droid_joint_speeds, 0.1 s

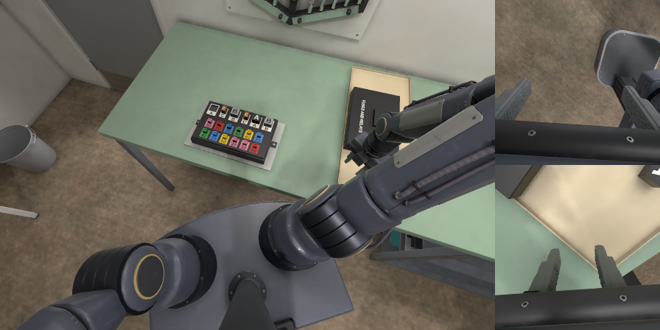R joints 65 14 13 130 -37 25 52, 220 -423 83, 1 1 -100, -95 -31 -1, 41. L joints -7 -30 -33 106 -34 91 -20, 171 460 356, 0 0 -100, 10 -99 0, 110. Torso joints 574. Base. Head -15 66. Camera 28 -15 744, 39 -10 -91, -26 -97 0

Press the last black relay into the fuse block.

[0.56, 0.11, -0.24, -0.39, 0.64, -0.04, -0.16, 0.63, 0.00, 0.00, 0.00, 0.00, 0.00, 0.00, 0.00, 0.00, 0.000, 0.000, 0.000, 0.00, 0.00, 0.00]
